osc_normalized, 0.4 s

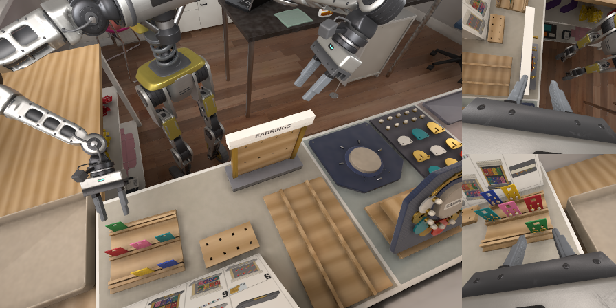R 398 -474 879, 72 -33 -61, -42 -91 0, 52. L 569 86 1126, -24 -44 -87, -88 48 0, 45. Base. Camera 786 -333 1491, -43 34 -83, 65 76 -3

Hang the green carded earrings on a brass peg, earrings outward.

[0.033, -0.017, -0.031, 0.000, 0.000, 0.000, 0.05, 0.000, 0.000, 0.000, 0.000, 0.000, 0.000, 0.19, 0.000, 0.000, 0.000]
